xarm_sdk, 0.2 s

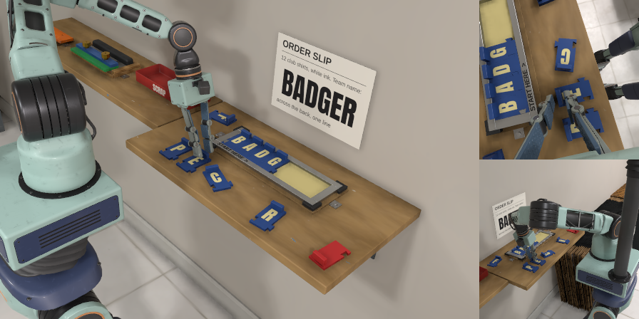R 426 56 33, 0 -30 -95, -100 -2 1, 24. Base. Camera -285 -796 752, 58 59 -56, 73 -68 6
arm.set_servo_cartesian([425.7, 56.2, 32.7, 179.5, -17.5, -88.4])
arm.set_gripper_position(147)
base.move(0.0, 0.0, 0.0)

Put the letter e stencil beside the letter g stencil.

arm.set_servo_cartesian([425.3, 55.8, 31.6, 179.6, -17.4, -88.5])
